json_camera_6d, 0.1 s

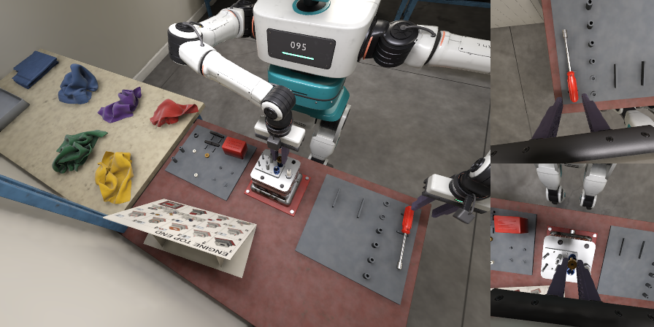R 114 -18 734, 15 46 88, 87 36 -34, 20. L 550 140 683, 15 46 87, -89 -32 32, 44. Base. Camera 866, -15 -46 -88
{"right": {"position": [0.114, -0.018, 0.734], "rotation": [0.471, -0.812, 0.344, 0.869, 0.362, -0.336], "gripper": 0.020}, "left": {"position": [0.550, 0.140, 0.683], "rotation": [-0.426, 0.828, -0.365, -0.893, -0.319, 0.318], "gripper": 0.044}, "base": [0.000, 0.000, 0.000]}

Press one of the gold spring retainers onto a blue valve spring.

{"right": {"position": [0.115, -0.015, 0.740], "rotation": [0.472, -0.812, 0.345, 0.869, 0.363, -0.336], "gripper": 0.000}, "left": {"position": [0.550, 0.140, 0.683], "rotation": [-0.426, 0.828, -0.365, -0.893, -0.319, 0.318], "gripper": 0.044}, "base": [0.000, 0.000, 0.000]}
